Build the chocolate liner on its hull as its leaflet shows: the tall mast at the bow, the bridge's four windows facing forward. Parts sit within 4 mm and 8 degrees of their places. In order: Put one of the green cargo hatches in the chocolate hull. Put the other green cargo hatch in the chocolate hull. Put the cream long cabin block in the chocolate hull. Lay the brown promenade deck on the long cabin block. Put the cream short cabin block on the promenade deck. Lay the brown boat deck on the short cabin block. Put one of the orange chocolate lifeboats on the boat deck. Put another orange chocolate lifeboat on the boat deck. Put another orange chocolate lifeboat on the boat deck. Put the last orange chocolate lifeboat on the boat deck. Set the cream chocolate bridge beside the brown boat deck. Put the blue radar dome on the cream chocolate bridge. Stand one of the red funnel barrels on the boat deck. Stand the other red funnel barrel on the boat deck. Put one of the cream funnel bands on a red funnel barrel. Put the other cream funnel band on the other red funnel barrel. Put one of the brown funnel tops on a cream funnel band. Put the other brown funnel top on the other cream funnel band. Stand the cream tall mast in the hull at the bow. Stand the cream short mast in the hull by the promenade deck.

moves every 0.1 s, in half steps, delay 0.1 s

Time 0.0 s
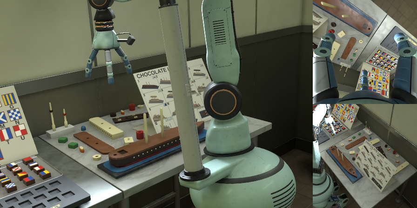C517 R458564556500600500423500436142t500418647i571541647m429541647e544492548

hold
R500502500
Re498492500
Re498480500
R500502500e496472499
Re494466499
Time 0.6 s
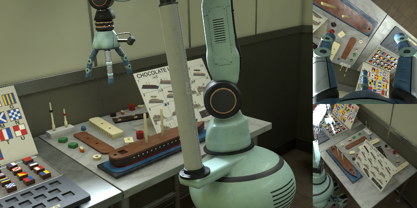C517 R458564556500600501423500436142t500418647i571541647m429541647e544488548

Re492462498
Re490458500
Re490458500
R500500500e490458500
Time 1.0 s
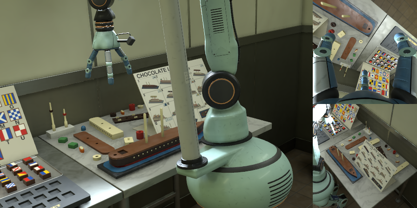C517 R458564556500600500423501436142t500418647i571541647m429541647e542482547

R500500500e490464500
R500498500e492470498
Re494480499
hold
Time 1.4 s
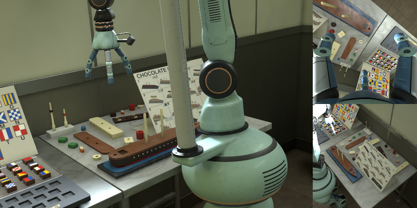C517 R458564556500600500423500436142t500418647i571541647m429541647e540474547

hold
hold
hold
hold
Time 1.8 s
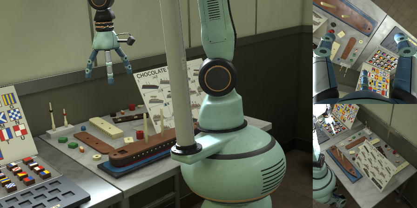C517 R458564556500600500423500436142t500418647i571541647m429541647e540473547

hold
R491500510t500512500i490494500m510494500
R478500521
R458504537500502500500t500511500i491495500m509495500
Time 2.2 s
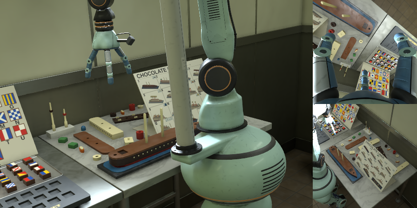C517 R457564557500600500423500436142t500420647i569540647m431540647e539473547

R441512556500504500500t500507499i491495499m509495499
R427520571500504500500t500506500i491495500m509495500
R419528577502504500500t500505500i491495500m509495500
R419538577501506502500t500506500i490494500m510494500
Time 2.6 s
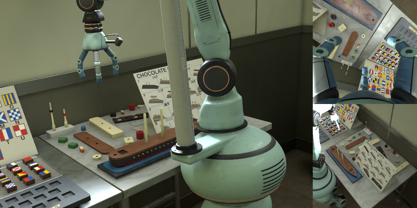C517 R445567568501600500422500438114t500434647i556532647m444532647e525475550

R420546573501506502500t500507500i490494500m510494500
R425554572501506502500t500508500i490494500m510494500
R427566569501506502500t500508500i490494500m510494500
R433576564501506502500t500508500i490494500m510494500
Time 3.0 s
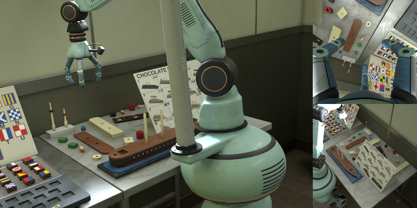C517 R426579587501600500419500442089t500443647i543525647m457525647e501487561

R439584557501506502500t500508500i490494500m510494500
R446594551501508502500t500508500i489494500m511494500
R452598544503508503500t500511500i494497500m506497500
R462608536501506502500t500512500i495497500m505497500
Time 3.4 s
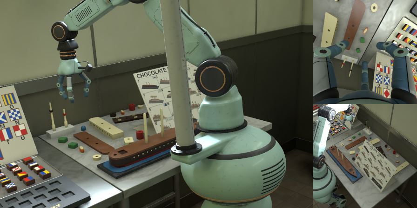C517 R414595597500600499416500445068t500451647i533519647m467519647e489497567

R471610528501506502500t500512500i496498500m504498500
R479608519t500502499i497499499m503499499
R485600513501504502500t500507498i488493496m512493496
R490580508t500505500i499499500m501499500
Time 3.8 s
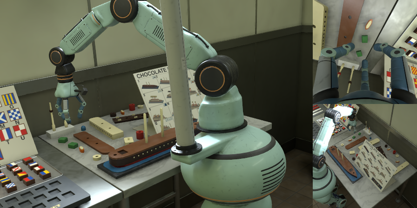C517 R408619604500600500414500449051t500464647i528516647m472516647e477512574

R495562503t500510498i490494497m510494497
R500544500502502500500t500518494i482489491m518489491
R500534500t500500501i504502501m496502501
R498518500
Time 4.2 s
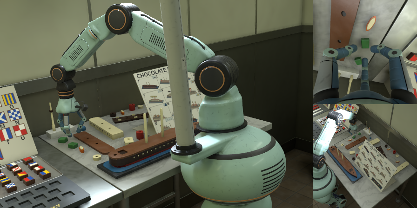C517 R407634605500600500413500450028t500474644i517510643m483510643e472521576

hold
Rt500496501
hold
hold
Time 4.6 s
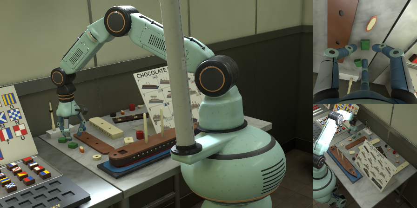C517 R406636605500600501413500451045t500469647i526515646m473515646e472522576

hold
R500506498500498502500
R501514496500494502500
R500524498
R500530500
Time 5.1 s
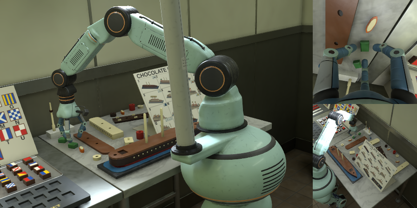C517 R406638605499600501414499448045t500469647i527515646m473515646e471522576

R500528500
R500522500
R500516500
R500510500
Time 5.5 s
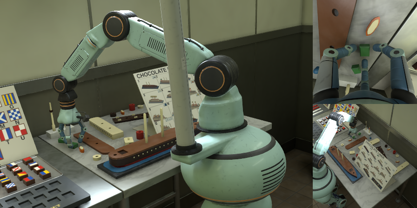C517 R406644605499600500414499448045t500469647i527515646m473515646e470526577

hold
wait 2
Rt500505501i497498501m503498501
hold
Rt500505501
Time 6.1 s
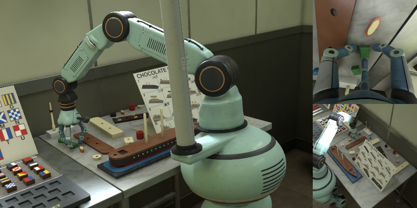C517 R406645605499600501414499448043t500471647i526515647m474515647e469527577

Rt500507499i496498500m504498500
Ri496498500m504498500
Ri496498500m504498500
Ri496498500m504498500
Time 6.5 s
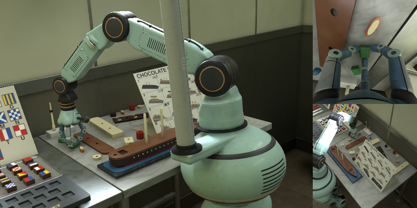C517 R406645605499600501414499448033t500477647i522513647m478513647e469527577

Rt500502500i495497499m505498499
Ri495497499m505498499
Rt500503500m506497499
Rt500504499m506497498
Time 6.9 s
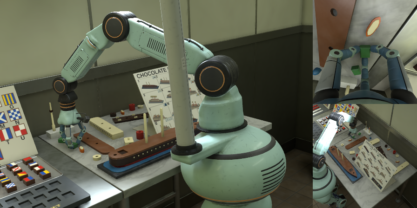C517 R406645605499600501414499448028t500478647i520512648m481511647e469527577

Rt500505498m506496497
R500498500t500506497m506496497
R500488500
R503472497500502500500
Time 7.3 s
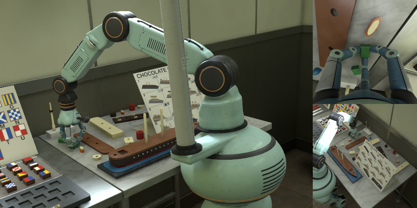C517 R406644605499600501414499448026t500479647i520512648m483510647e469527577

R516450485500504500500
R534434471500508500500
R557434452499512498500
R574446436499514498500
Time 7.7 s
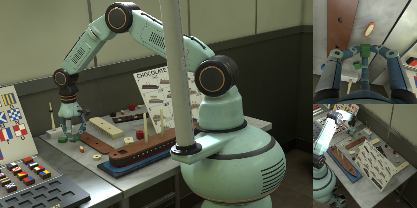C517 R410634601498600501413499451026t500480646i520512648m483510647e474517574

R580460425500516500500
R585470422500518500500
R589478421499518498500
R589484423499518498500
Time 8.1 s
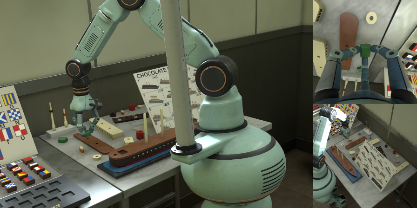C517 R429624584498600501407499464026t500480646i520512648m483510647e489496564

R590492419499518498500
R590498419499518498500
R585504424499516498500
R576508432498512500500
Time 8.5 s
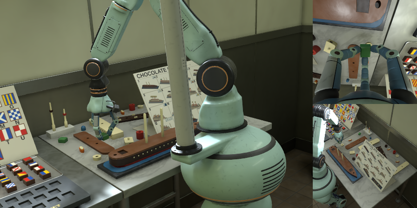C517 R449623566499600501403499477026t500480646i520512648m483510647e499487556

R566512442498510500500
R550516455499506498500
R529518472499504498500
R515516487
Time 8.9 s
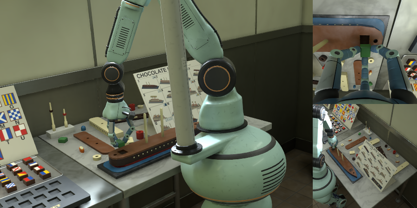C517 R462625555499600501402499483026t500480646i520512648m483510647e501485552

R507510496
hold
hold
hold
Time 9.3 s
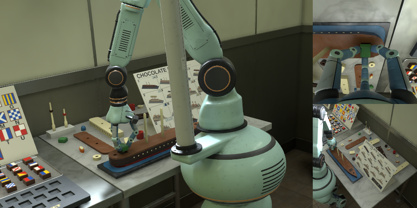C517 R463627554499600501401500483026t500480646i520512648m483510647e500485552

hold
R498502500495498503500
R498504501493496504500
R497506503493496504500
R497510503495498505500
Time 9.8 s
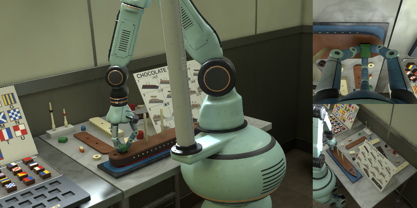C517 R463628554498600498402497482026t500480646i520512648m483510647e500485553

R500510502
R500508500
R500506500
R500506500
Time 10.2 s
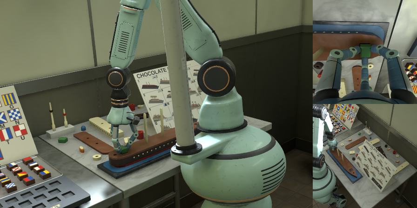C517 R463630554496600495402495481026t500480646i520512648m483510647e499486555

R500506500
R500508500
R500506500
R500506500t500499501m500499500
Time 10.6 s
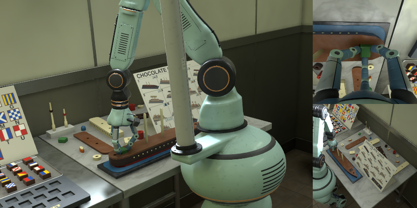C517 R463631554496600495402495481026t500480646i520513648m484510647e498487555

hold
hold
R500508500
Rm500498500
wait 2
Ri498498499m500499500
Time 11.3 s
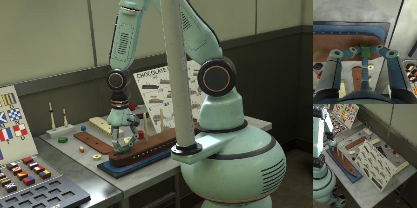C517 R463631554496600495402495481026t500480646i520513648m483510647e498487555

Rt500501500i499500500m501500500
Rt500498500i502501500m498501500
Rt500495500i504502500m496502500
Rt500488500i510505499m489506500
Rt500485501i511505499m486507500
Rt500483502i510505499m486508501
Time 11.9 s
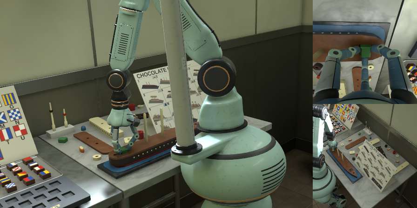C517 R463631554496600495402495481034t500477645i524515647m480512645e497487555

Rt500485502i504502499m488507501
Rt500486503i499499500m491505501
Rt500497501i496498499m501500500
Rt500505500i491495497m509495498
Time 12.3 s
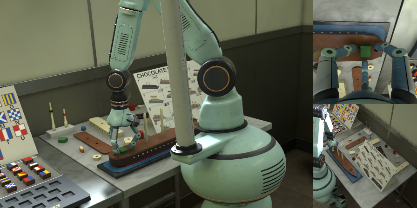C517 R462631554496600496402495481053t500468645i530518647m469518646e498487555

Rt500509499i487492496m516490496
R500506500t500510498i488493496m517490495
hold
R505502497t500502500i498499500m513492496
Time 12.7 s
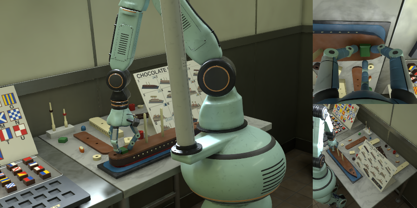C517 R462631555496600496402495481038t500475644i519511643m471517646e497487555

R505498495t500496502i505502502m507496499
R505490495t500490503i511506503m500499500
R505478497m501500500
R495468505t500495501i506503502m501499500
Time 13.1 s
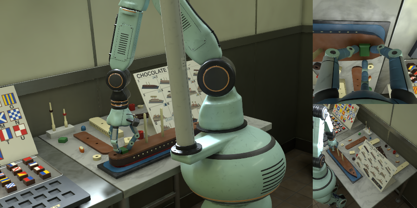C517 R462631554496600495402495481041t500473645i522513645m472516647e498487555

R479464519500502500500
R457468541500506498500
R438476559500510498500
R423484572500512500500
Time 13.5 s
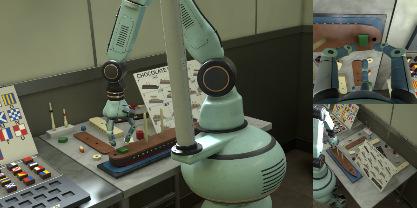C517 R458623559496600496402495483048t500468646i528516647m472516647e503484555

R417490576500514500500
R417494578502516499500
R416498580504518499500
R414502580504518501500
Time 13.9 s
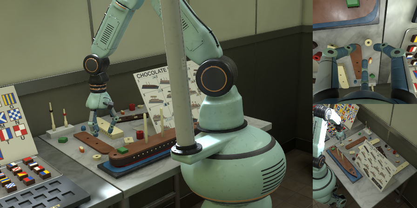C517 R440620575497600496400496494048t500468646i528516647m472516647e496490562

R415504578504518501500
R415508578504518501500
R416512580504518501500
R417516578504518501500
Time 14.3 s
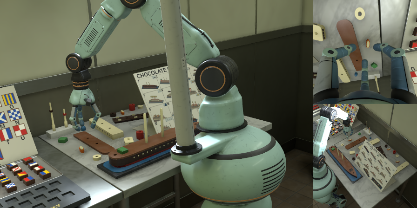C517 R421621593497600499400497508048t500468646i528516647m472516647e485501569

R415520578504518501500
R420528575502516500500
R426536568501512502500
R437540556503510503500
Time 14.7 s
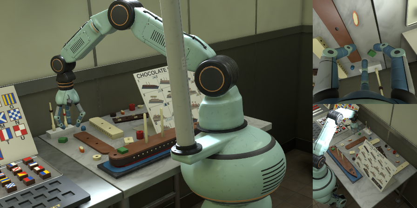C517 R404626610498600500402498521048t500468646i528516647m472516647e474520577

R453542542503508503500
R471538524501504502500
R487530511
R495518503501502502500
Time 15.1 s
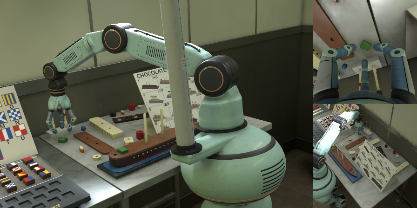C517 R393634620497600501404497526048t500468646i528516647m472516647e467538582

R498508500
hold
hold
hold
hold
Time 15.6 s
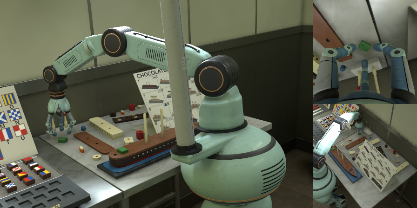C517 R393637620496600502404496527048t500468646i528516647m472516647e466540582

R502508500
R502514500
R502522500500502498500
R500528500
R500530500500500500500
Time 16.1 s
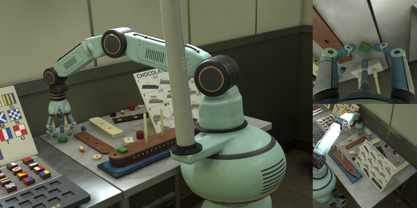C517 R393640620497600502404497528048t500468646i528516647m472516647e466543583

R500522502
R500514500
R500508500
R500504500
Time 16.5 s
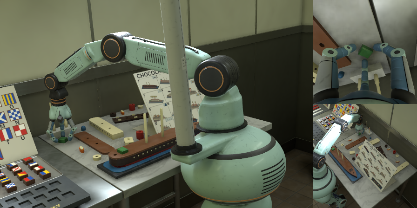C517 R393645620497600502404497528048t500468646i528516647m472516647e465545583

R500502500
hold
hold
Rt500505501i497498501m503499501
Rt500504501
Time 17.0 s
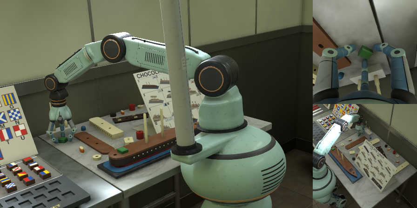C517 R393645621497600502404496528047t500469646i528516647m473515647e465546583

Rt500504501m503498501
Rt500506500i497499501m503498501
Rt500507500i496498501m504498501
Rt500506499i496498500m504498500
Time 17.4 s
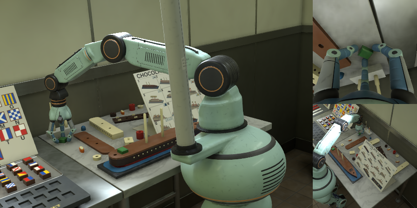C517 R393645621497600502404496528037t500476647i524514648m476514648e465546583

Ri495497499m505497499
Ri495497499m506497499
Ri495497499m505497499
Ri495498499m505497499
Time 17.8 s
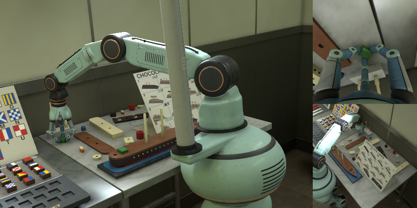C517 R393645621497600502404496528028t500479646i520511648m481511648e465546583

Ri494498499m506496498
Rm507497497
R500498500t500502501m508497497
R500488500m508498497
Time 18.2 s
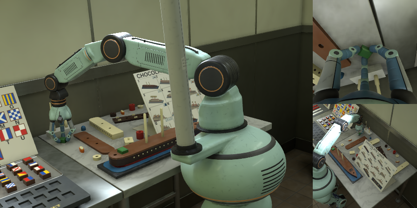C517 R393645621497600502404496528027t500478647i519510648m481510648e465546583

R502474499500502500500t500503500m509499497
R515452498500506500500
R532436496499512498500
R560434490499520498500
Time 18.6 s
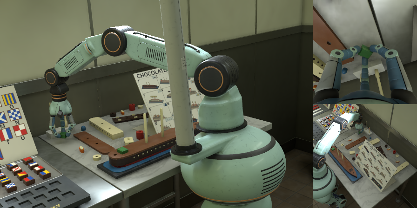C517 R396635620497600502405497532027t500479647i520510649m482511648e468535582

R581444487499524498500
R592458486497524495500
R588474485497522495500
R575486488499518496500
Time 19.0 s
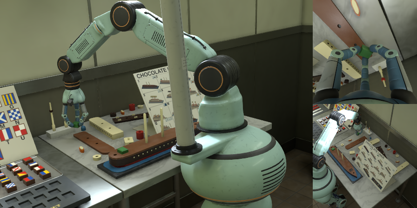C517 R415626617499600501413499549027t500479647i520510649m482511648e479514580

R562492491499512498500
R541496492499506498500
R524500496499504498500
R511502499
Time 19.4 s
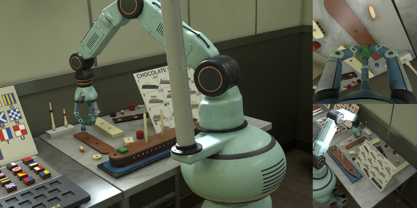C517 R424624615500600501416500554027t500479647i520510649m482511648e484508580

hold
hold
hold
B497496500
B491489500
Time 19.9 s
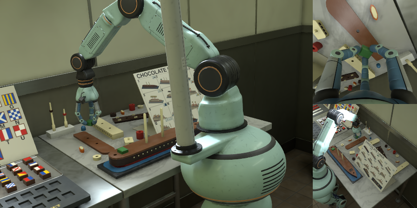C517 R426625615501600500416500554027t500479647i520510649m482511648e485508580

B486482499
B481475499
B477471499
R502498500 B475469500
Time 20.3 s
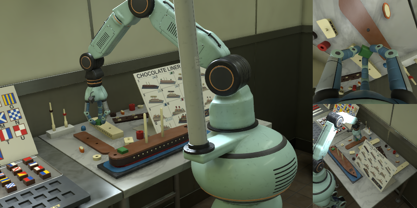C517 R437625616501600500416500554027t500479647i520510649m482511648e493508580

B475468500
B476469499
B479473499
B483478499
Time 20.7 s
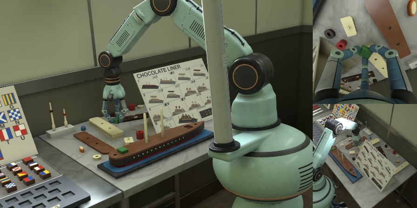C517 R455624616500600500416500555027t500479647i520510649m482511648e511508581

B489485500
B494493500
hold
hold
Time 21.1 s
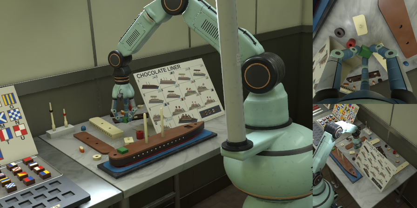C517 R462624617500600500416500555027t500479647i520510649m482511648e520508581

hold
hold
hold
R507496496
